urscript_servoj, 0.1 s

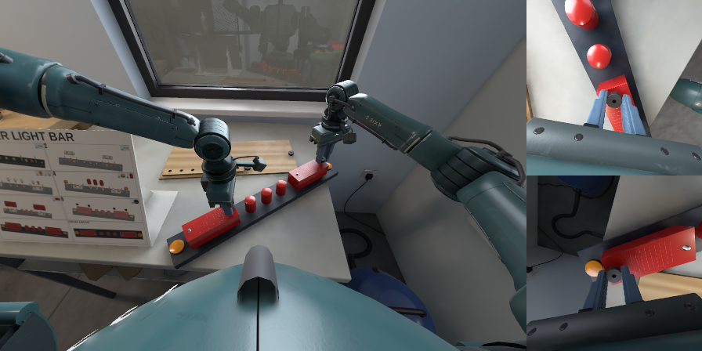R joints 74 31 -67 71 -108 100 -169, 567 -214 86, -1 -1 -100, -43 90 0, 23. L joints 114 25 -123 115 103 -62 170, 379 83 84, 0 0 -100, -100 2 0, 23. Torso joints 346. Base. Head -1 46. Camera 110 -2 475, 70 -1 -72, -2 -100 0
servoj([1.2934, 0.5394, -1.1697, 1.2435, -1.8826, 1.7368, -2.9521]) # right
rq_move(203) # right
servoj([1.9950, 0.4327, -2.1406, 2.0107, 1.7892, -1.0773, 2.9627]) # left
rq_move(203) # left
set_torso([0.346])
set_base([0.000, 0.000, 0.0000])
set_head([-0.0200, 0.8000])

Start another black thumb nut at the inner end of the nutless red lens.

servoj([1.2862, 0.5456, -1.1693, 1.2525, -1.8827, 1.7280, -2.9527]) # right
rq_move(217) # right
servoj([1.9924, 0.4320, -2.1423, 2.0112, 1.7853, -1.0750, 2.9635]) # left
rq_move(216) # left
